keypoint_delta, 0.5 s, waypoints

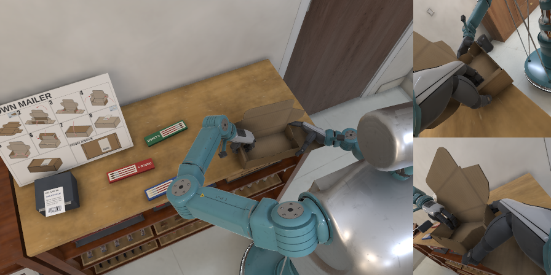R 350 1132 649, -87 26 -41, -43 -2 90, 96, tips 16 -16 120, 21 114 118, 4 112 122. L 165 1131 604, 0 100 0, -96 0 -29, 24, tips 16 -29 124, 21 -67 125, 4 -69 125. Base. Camera 1964, 3 87 50, 100 -3 0

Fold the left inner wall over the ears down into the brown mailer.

R500500500499499500499499500t500505502i500498501m500498501 L496496499523500506476500492t501485496i499510498m500506498
